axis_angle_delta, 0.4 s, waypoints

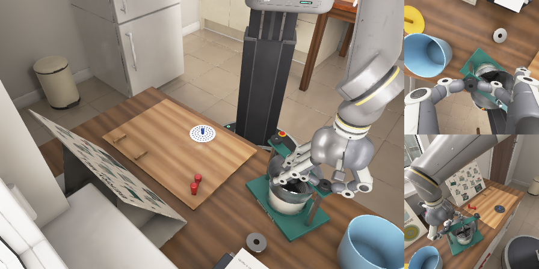R 735 158 922, 0 0 -100, -25 -97 0, 24, tips 0 -26 157, 30 103 173, 0 21 159, -30 95 176. Base. Camera 1193 -23 1461, -72 -16 -68, -22 98 -1

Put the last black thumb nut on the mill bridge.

position: 0.0 0.0 -0.1; rotation: 0.00 0.00 1.00 6.7; gripper: 2.6; thumb: 0.0 -0.2 0.0; index: 0.0 0.1 0.0; middle: 0.0 0.2 0.0; ring: 0.0 0.0 0.0
base: 0.0 0.0 0.0
